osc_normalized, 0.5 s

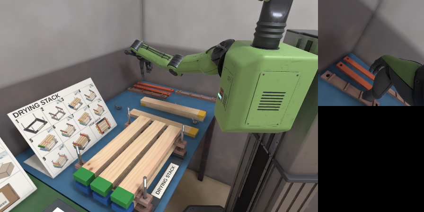R 401 -725 162, -6 -2 -100, -42 -90 4, 63, tips 15 8 125, 23 86 126, 6 85 126, -10 40 66. Base. Camera 328 504 609, -2 -87 -50, -100 0 3

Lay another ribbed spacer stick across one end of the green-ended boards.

[-0.006, -0.008, -0.447, 0.011, -0.016, 0.001, 0.06, 0.001, 0.023, 0.000, 0.000, -0.016, 0.001, 0.000, -0.015, -0.002, 0.000, 0.000, 0.000, 0.000, 0.000, 0.000]
